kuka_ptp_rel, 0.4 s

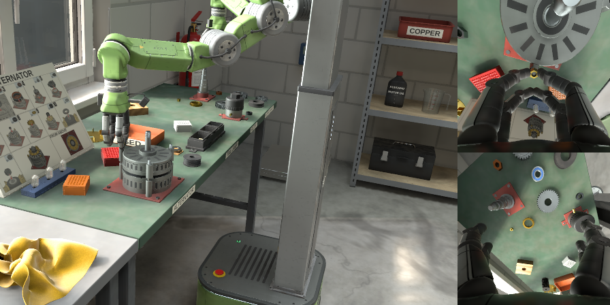R joints 34 -28 86 52 125 142 -61, 398 -411 242, 0 0 -100, -87 49 0, 126, tips 19 -83 141, 18 82 142, -18 83 142, -18 -83 141. L joints 45 -14 61 49 39 -117 -82, 371 493 115, -1 1 -100, -25 97 1, 7, tips 19 11 147, 18 -12 147, -18 -5 145, -18 5 145. Torso joints 782. Base. Camera -297 1672 614, 26 -90 -36, -95 -30 8

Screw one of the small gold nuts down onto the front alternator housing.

R: PTP_REL {A1 -0.01, A2 -0.07, A3 0.04, A4 0.05, A5 -0.01, A6 0.01, A7 0.00}
L: PTP_REL {A1 -0.92, A2 -1.39, A3 -3.62, A4 7.18, A5 1.78, A6 -2.91, A7 -45.38}
L: GRIP(0.0)
